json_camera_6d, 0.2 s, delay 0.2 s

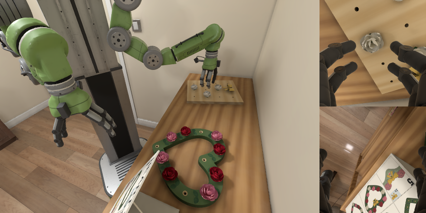R -216 81 438, 9 81 58, 98 -18 10, 126, tips 18 -74 147, 18 74 147, -18 74 147, -18 -74 147. L 276 -135 835, 8 81 58, 58 -52 63, 48, tips 19 32 146, 18 -32 146, -18 -32 147, -18 32 147. Base. Camera 512, -8 -81 -58
{"right": {"position": [-0.216, 0.081, 0.438], "rotation": [-0.184, -0.563, 0.806, 0.979, -0.177, 0.099], "gripper": 0.126, "thumb": [0.018, -0.074, 0.147], "index": [0.018, 0.074, 0.147], "middle": [-0.018, 0.074, 0.147], "ring": [-0.018, -0.074, 0.147]}, "left": {"position": [0.276, -0.135, 0.835], "rotation": [-0.810, -0.287, 0.512, 0.581, -0.516, 0.630], "gripper": 0.048, "thumb": [0.019, 0.032, 0.146], "index": [0.018, -0.032, 0.146], "middle": [-0.018, -0.032, 0.147], "ring": [-0.018, 0.032, 0.147]}, "base": [0.000, 0.000, 0.000]}

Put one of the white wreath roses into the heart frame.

{"right": {"position": [-0.216, 0.081, 0.438], "rotation": [-0.184, -0.563, 0.806, 0.979, -0.178, 0.098], "gripper": 0.126, "thumb": [0.018, -0.074, 0.147], "index": [0.018, 0.074, 0.147], "middle": [-0.018, 0.074, 0.147], "ring": [-0.018, -0.074, 0.147]}, "left": {"position": [0.278, -0.119, 0.844], "rotation": [-0.810, -0.287, 0.512, 0.581, -0.516, 0.629], "gripper": 0.049, "thumb": [0.019, 0.032, 0.146], "index": [0.018, -0.032, 0.146], "middle": [-0.018, -0.033, 0.146], "ring": [-0.018, 0.033, 0.147]}, "base": [0.000, 0.000, 0.000]}
